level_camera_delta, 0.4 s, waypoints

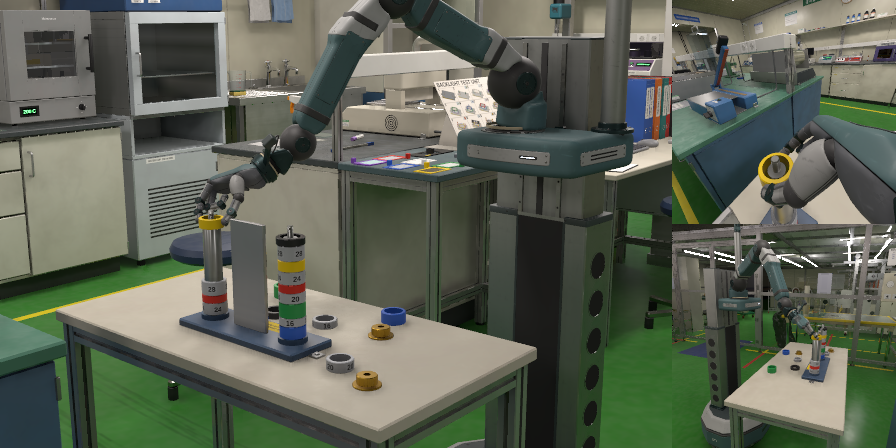R -250 375 1750, -30 71 -64, -90 0 43, 29, tips 15 14 124, 15 73 125, 6 45 63. Base. Camera 593, 0 22 98, 100 1 0

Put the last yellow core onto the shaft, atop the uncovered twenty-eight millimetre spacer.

R500585500500500500485t501511499i501490498m500500500 B500500500
